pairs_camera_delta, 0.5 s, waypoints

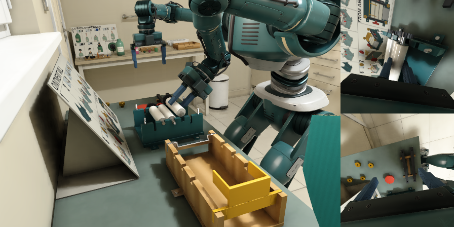R -84 -209 1053, 7 92 38, 95 -18 26, 110. L 18 -28 834, -67 74 5, 67 57 48, 29. Base. Camera 384, -6 -92 -38

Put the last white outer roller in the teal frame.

R: position x=+0 y=+0 z=+0 | L: position x=+1 y=+18 z=+6 rotation rx=+0.0 ry=+0.4 rz=+0.2 grip=-29 | base forward=+0 left=+0 turn_left=+0.0
